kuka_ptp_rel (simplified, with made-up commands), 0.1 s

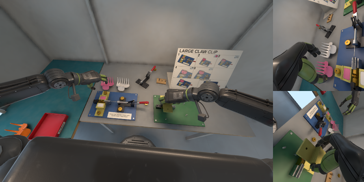R joints 59 69 -79 129 78 -43 -39, 357 -161 113, 29 0 -96, 1 100 0, 49, tips 15 13 125, 24 77 125, 7 77 126, -10 42 56, -22 42 51. L joints 71 84 -87 127 67 -31 -4, 418 265 160, 30 4 -95, -61 78 -16, 66, tips 15 -6 124, 24 -87 125, 6 -87 125, -10 -40 66, -22 -39 59. Torso joints 454. Base. Head 5 56. Camera 88 6 611, 56 5 -83, 9 -100 0

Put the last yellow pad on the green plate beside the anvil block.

R: PTP_REL {A1 0.01, A2 -0.08, A3 0.00, A4 -0.18, A5 0.14, A6 -0.01, A7 -0.15}
R: GRIP(34.8)
L: PTP_REL {A1 0.01, A2 -0.15, A3 0.00, A4 -0.15, A5 0.06, A6 -0.04, A7 -0.04}
L: GRIP(66.1)
SET_base({forward -13.5, left -4.4, turn_left -0.05})
